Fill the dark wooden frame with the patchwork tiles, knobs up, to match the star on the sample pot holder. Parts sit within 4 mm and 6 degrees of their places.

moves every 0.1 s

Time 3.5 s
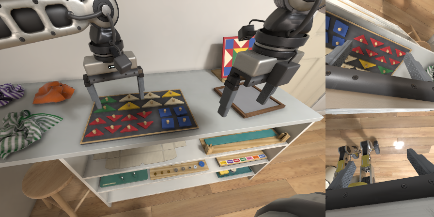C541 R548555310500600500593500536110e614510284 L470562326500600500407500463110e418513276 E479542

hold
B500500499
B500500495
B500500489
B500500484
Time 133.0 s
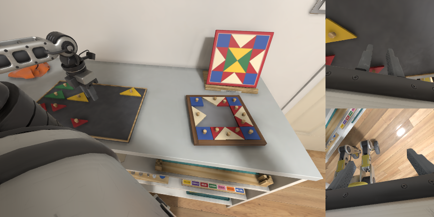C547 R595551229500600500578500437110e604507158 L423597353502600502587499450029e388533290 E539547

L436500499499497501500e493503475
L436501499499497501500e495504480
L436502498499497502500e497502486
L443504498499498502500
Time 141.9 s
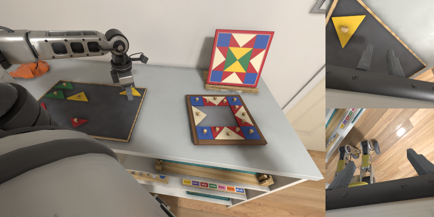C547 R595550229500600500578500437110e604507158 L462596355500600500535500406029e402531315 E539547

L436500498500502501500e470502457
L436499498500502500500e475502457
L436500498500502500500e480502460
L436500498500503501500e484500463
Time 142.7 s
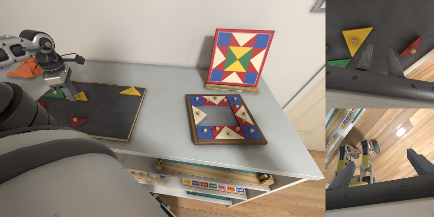C547 R595550229500600500578500437110e604507158 L404596352501600500529500404029e386532283 E539547

L436500498500503501500e498502491
L437501498
L441504498500502500500
L448506499500502501500
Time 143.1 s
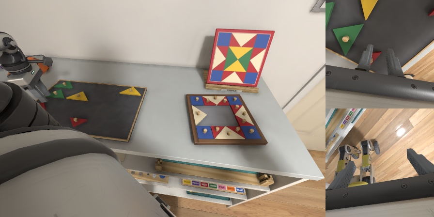C547 R595550229500600500578500437110e604507158 L379596351501600500526500403029e385533280 E539547

L462508500500502501500
L477510500
L489508501
hold
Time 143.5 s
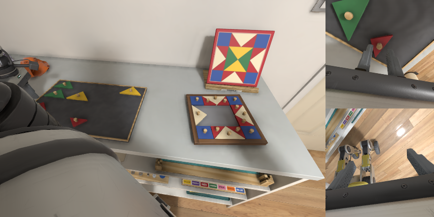C547 R595550229500600500578500437110e604507158 L364600351500600500524500403029e386533283 E539547

hold
hold
hold
L500507500e500506501
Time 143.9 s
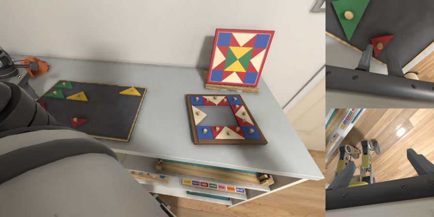C547 R595550229500600500578500437110e604507158 L364600351500600500524500403029e386533283 E539547

L500512500
L501512501
L501510500
L500507500
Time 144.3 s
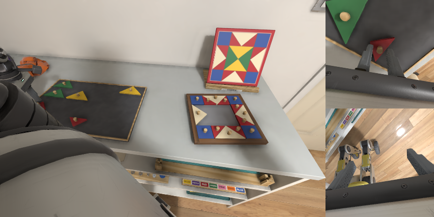C547 R595549229500600500578500437110e604506158 L364604351500600500524500403029e386535284 E539547

L500504500
hold
hold
L500500500500500500471
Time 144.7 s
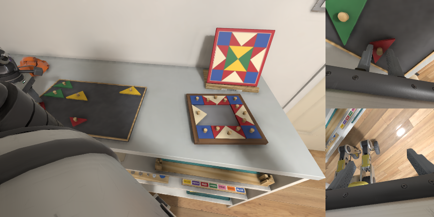C547 R595549229500600500578500437110e604506158 L364606351500600500524500403029e386535284 E539547

hold
hold
hold
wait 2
L501488500
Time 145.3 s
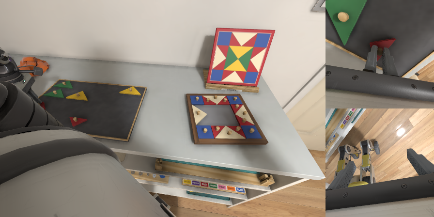C547 R595549229500600500578500437110e604506158 L364606351500600500524500403012e386535284 E539547

L506477500500501500500
L526475499500503500500
L546479499500505500500e497494489
L557486499500506500500e498497491
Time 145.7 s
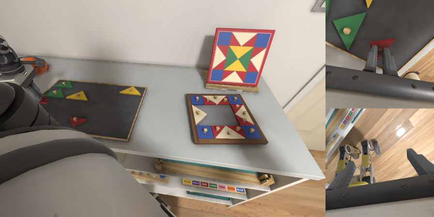C547 R595549229500600500578500437110e604506158 L375596351500600500520501402012e385531280 E539547

L561494499500506500500e500499498
L563498499499506499500e501501505
L563500499499506499500e502500511
L563501499500507499500e503500515
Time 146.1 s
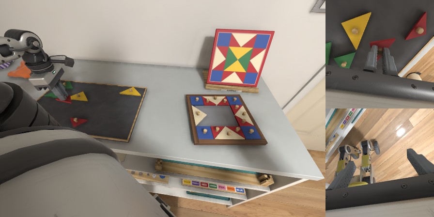C547 R595550229500600500578500437110e604507158 L403595350499600500510500401012e385532281 E539547

L563501499500507499500e505499521
L562500499500506499500e507500525
L562500498500506500500e510502530
L562501498500507500500
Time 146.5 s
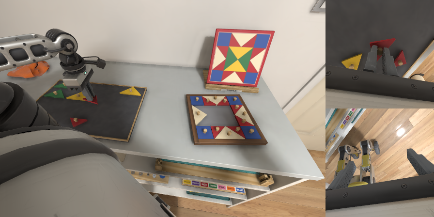C547 R595550229500600500578500437110e604507158 L431595350499600500500500400012e389532292 E539547

L562500499500507499500
L562500499500506499500
L563500499500506499500
L562500499500507499500
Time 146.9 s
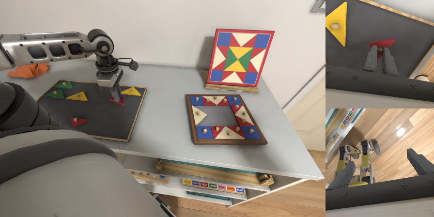C547 R595550229500600500578500437110e604507158 L458595349500600500490500400012e398531311 E539547

L562500499500507500500
L562500499500506500500
L562500499500506499500
L561500498500507499500e550498533
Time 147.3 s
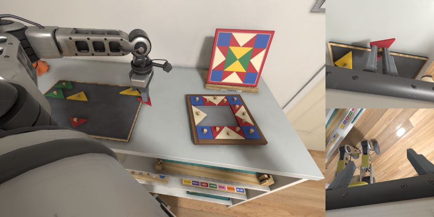C547 R595550229500600500578500437110e604507158 L486595349500600500480500402012e418532329 E539547

L562500498500507500500e555496529
L562500499500506500500
L562500499500506499500
L562501499500507499500
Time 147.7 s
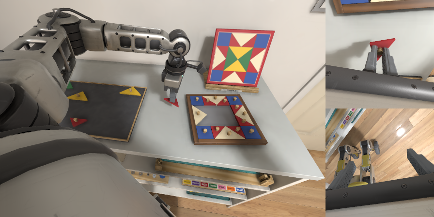C547 R595550229500600500578500437110e604507158 L514595348499600500471499404012e443531339 E539547

L560502498500507499500
L553504499501505499500
L543506500501504499500
L529508500500503499500
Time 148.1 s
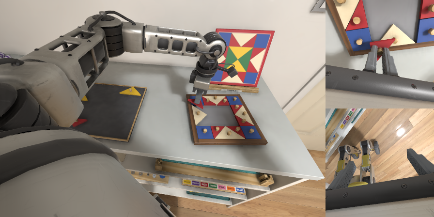C547 R595550229500600500578500437110e604507158 L537597348500600500463500407012e466533341 E539547

L516508500500502500500
L506505501
hold
hold
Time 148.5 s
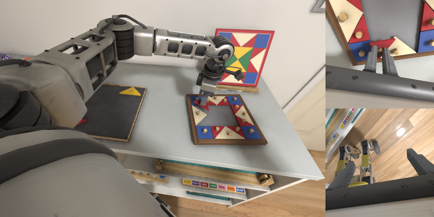C547 R595550229500600500578500437110e604507158 L542599348500600500461500408012e471534340 E539547

hold
L500506500
L499511499500501500500
L499512499
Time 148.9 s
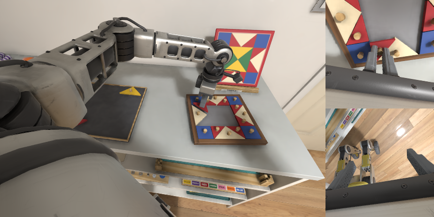C547 R595550229500600500578500437110e604507158 L542601348499600500461500408012e471536340 E539547

L500510500
L499507501
L498505501
L498503501
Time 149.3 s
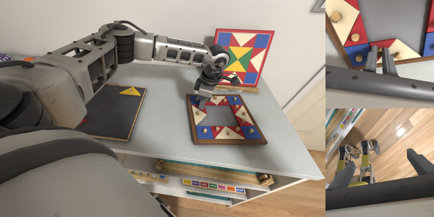C547 R595550229500600500578500437110e604507158 L541605348500600500460500408012e471537340 E539547

L499502500
hold
L500501500
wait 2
L500501500500500500517
hold
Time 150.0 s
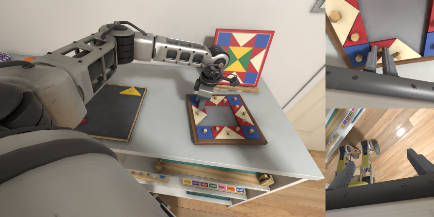C547 R595550229500600500578500437110e604507158 L541605348500600500460500408014e471537340 E539547

hold
hold
L498493499
L495482499
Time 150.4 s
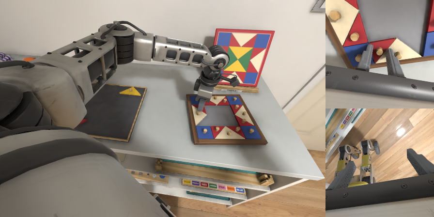C547 R595550229500600500578500437110e604507158 L541604348500600500460500408029e470537340 E539547

L481478498500502500500
L458481495500506500500e457486504
L442488493500508500500
L437494492500508500500
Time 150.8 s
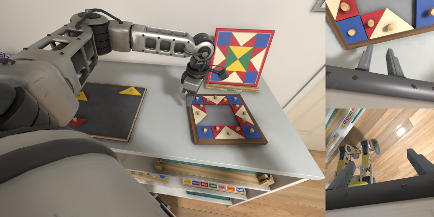C547 R595549229500600500578500437110e604507158 L528596346500600501455500411029e453531341 E539547

L437498491499508500500
L436500491499509501500
L436500492500509501500
L436500492500508501500
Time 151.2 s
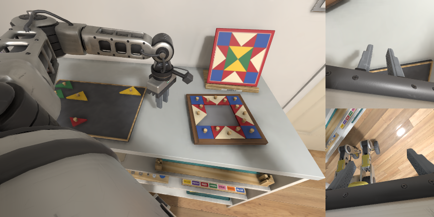C547 R595549229500600500578500437110e604506158 L496595342501600501443501418029e425531333 E539547

L435500491499508501500
L435501491499509501500
L436501492500509501500
L436500492500508501500
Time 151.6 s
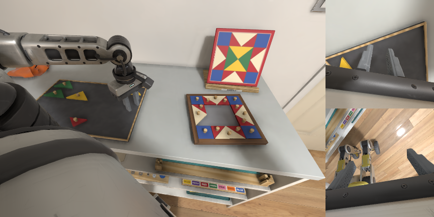C547 R595549229500600500578500437110e604507158 L468595338500600501432501426029e400531313 E539547

L436500492499508501500
Re501500500 L436500491499508501500e470500438
L436501492500508500500e477501438
L437502492500509500500e485498442
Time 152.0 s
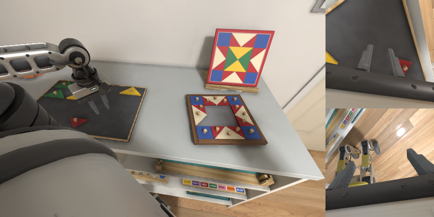C547 R595550229500600500578500437110e604507158 L439596334501600500424501435029e387531285 E539547

L441503492500508501500e491497451
L449506493500507501500e496497463
L462509495500505501500e499498477
L477510497500503501500e500499489
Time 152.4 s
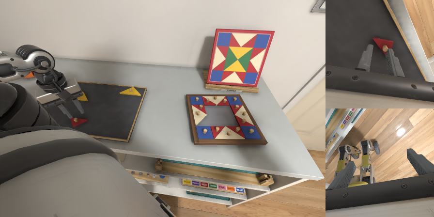C547 R595550229500600500578500437110e604507158 L417599331500600500418501443029e384530268 E539547

L489508499e500500496
hold
L499500500
hold
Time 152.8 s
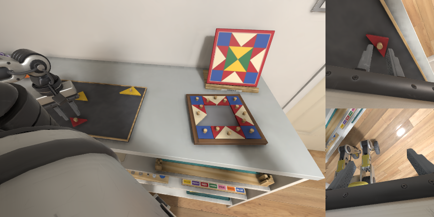C547 R595550229500600500578500437110e604507158 L414600331500600500417500444029e384530267 E539547

L500500500
L500503500
L501509500
L501512500
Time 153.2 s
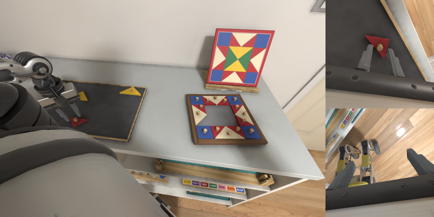C547 R595550229500600500578500437110e604507158 L414603330500600500417500444029e384530267 E539547

L500512500
L499509500
L500505500
hold
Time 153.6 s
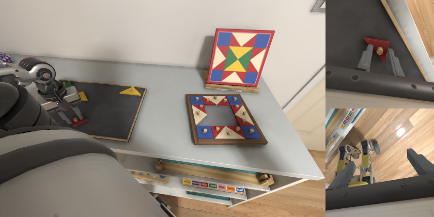C547 R595550229500600500578500437110e604507158 L414606331500600500417500444029e384530268 E539547

hold
L500500500500500500471
hold
hold
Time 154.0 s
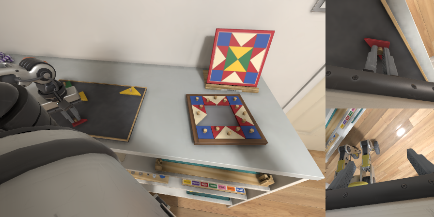C547 R595550229500600500578500437110e604507158 L414606331500600500417500444012e384530268 E539547

hold
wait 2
L502488500e499501497
L508476500500499500500e499501497
L528474500500494500500
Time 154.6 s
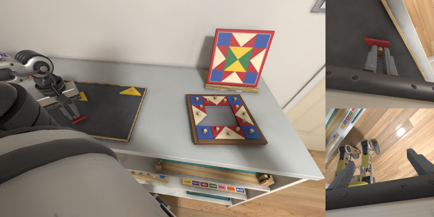C547 R595550229500600500578500437110e604507158 L416601331500600501417500444012e384531267 E539547

L549479499499490500500
L560488499499488500500
L563495499500487499500e510505548
L564498500500486499500e515506556
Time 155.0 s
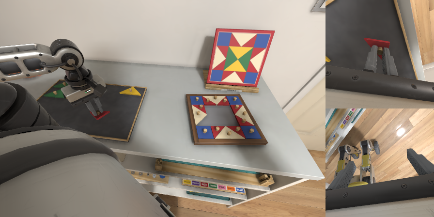C547 R595549229500600500578500437110e604507158 L444594330500600500430500428012e386531284 E539547

L564500500500486499500e523502562
L565501499500486500500e531500565
L565500499500486500500
L564500499500486499500
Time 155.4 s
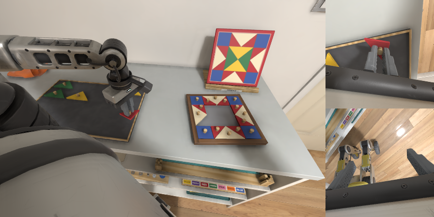C547 R595550229500600500578500437110e604507158 L473595330499600500447499415012e400531313 E539547

L564500499500486499500
L565500500501486499500e560498547
L565500500500487499500e563498538
L564500499500487499500e564498530
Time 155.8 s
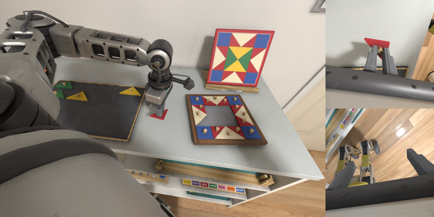C547 R595550229500600500578500437110e604507158 L501595330499600500465499406012e427531334 E539547

L564500499500486499500
L565500500501486499500
L563502500500487499500
L556504500500488499500
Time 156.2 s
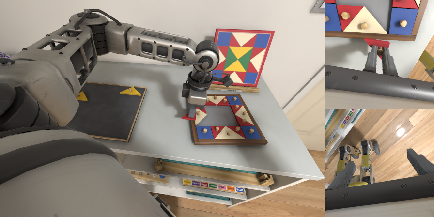C547 R595550229500600500578500437110e604507158 L529595329499600499485499401012e456532341 E539547

L546506500501490499500
L531508500501493499500
L518509501500496499500
L508506502
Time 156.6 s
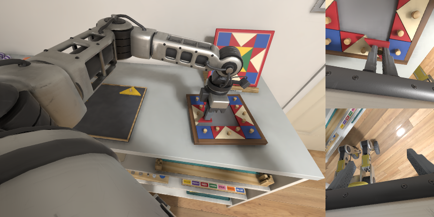C547 R595550229500600500578500437110e604507158 L542599329500600500494500400012e471534340 E539547

hold
hold
hold
L499506500
L499512500
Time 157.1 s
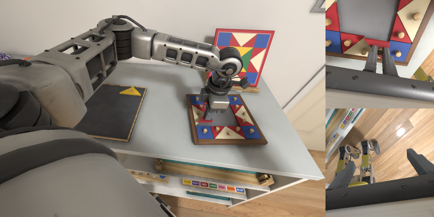C547 R595550229500600500578500437110e604507158 L542600329500600500494500400012e471535340 E539547

L499512500
L499509500
L498507500
L497505499
